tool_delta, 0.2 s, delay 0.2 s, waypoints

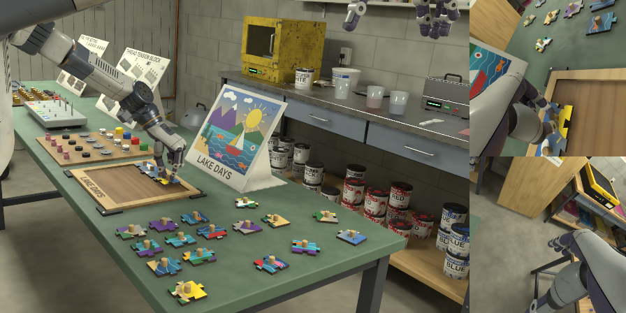R 205 9 629, 0 100 0, 97 0 26, 96, tips 15 -12 123, 21 106 124, 4 106 125, -13 107 122, -28 104 102. L -144 445 1177, 2 100 -1, -97 2 26, 1, tips 15 -34 124, 16 -56 126, 7 -44 67, -10 -42 59, -21 -40 54. Camera 478, 2 31 95, 100 -7 0

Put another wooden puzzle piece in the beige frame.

R500500500 L500500504500500500499t501493498i501507498m500500500r499499499l500500500
